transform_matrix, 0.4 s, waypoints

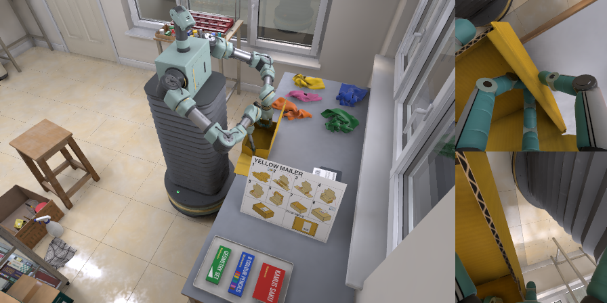R 337 -1 778, -28 10 -96, -79 55 29, 142, tips 0 -109 127, 96 55 129, -96 55 129. L 441 131 795, 0 8 -100, -3 100 8, 10, tips 0 19 143, 8 -7 141, -7 -7 140. Base. Camera 752 -1170 2036, -27 61 -75, 93 37 -3
right matrix: -0.551 -0.787 -0.278 0.337 -0.832 0.546 0.103 -0.001 0.071 0.288 -0.955 0.778; gripper: 0.142; thumb: 0.000 -0.109 0.127; index: 0.096 0.055 0.129; middle: -0.096 0.055 0.129
left matrix: -1.000 -0.027 0.003 0.441 -0.026 0.996 0.082 0.131 -0.005 0.081 -0.997 0.795; gripper: 0.010; thumb: 0.000 0.019 0.143; index: 0.008 -0.007 0.141; middle: -0.007 -0.007 0.140
base: 0.000 0.000 0.000

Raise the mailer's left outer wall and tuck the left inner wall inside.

right matrix: -0.564 -0.738 -0.370 0.330 -0.820 0.555 0.144 -0.003 0.099 0.385 -0.918 0.766; thumb: 0.000 -0.095 0.137; index: 0.095 0.054 0.129; middle: -0.098 0.055 0.126
left matrix: -1.000 -0.028 -0.005 0.440 -0.028 0.995 0.098 0.132 0.002 0.098 -0.995 0.791; gripper: 0.000; thumb: 0.000 0.008 0.140; index: 0.002 -0.001 0.138; middle: -0.001 -0.001 0.138
